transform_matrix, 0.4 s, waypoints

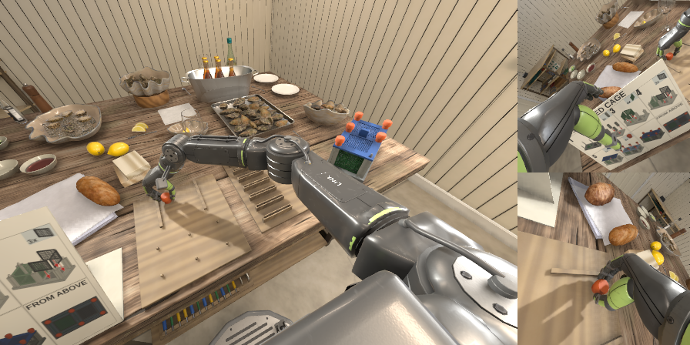R 582 93 38, 2 -1 -100, 44 90 -1, 27, tips 15 24 125, 24 66 126, 6 67 126, -10 40 66, -21 39 59. L 354 414 323, 1 -1 -100, -100 0 -1, 96, tips 15 12 123, 21 -106 124, 4 -106 125, -13 -107 122, -28 -104 102. Base. Camera 96 -31 544, 64 -30 -71, -42 -91 0
right matrix: -0.899 0.437 0.017 0.582 0.437 0.899 -0.014 0.093 -0.021 -0.005 -1.000 0.038; gripper: 0.027; thumb: 0.015 0.024 0.125; index: 0.024 0.066 0.126; middle: 0.006 0.067 0.126; ring: -0.010 0.040 0.066; little: -0.021 0.039 0.059
left matrix: -0.002 -1.000 0.006 0.354 -1.000 0.002 -0.007 0.414 0.007 -0.006 -1.000 0.323; gripper: 0.096; thumb: 0.015 0.012 0.123; index: 0.021 -0.106 0.124; middle: 0.004 -0.106 0.125; ring: -0.013 -0.107 0.122; little: -0.028 -0.104 0.102
base: 0.000 0.000 0.000

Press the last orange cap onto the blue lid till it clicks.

right matrix: -0.899 0.438 0.017 0.582 0.437 0.899 -0.015 0.092 -0.021 -0.006 -1.000 0.042; gripper: 0.009; thumb: 0.019 0.059 0.111; index: 0.021 0.050 0.120; middle: 0.005 0.052 0.119; ring: -0.010 0.040 0.063; little: -0.021 0.039 0.056
left matrix: -0.002 -1.000 0.005 0.354 -1.000 0.002 -0.005 0.413 0.005 -0.005 -1.000 0.323
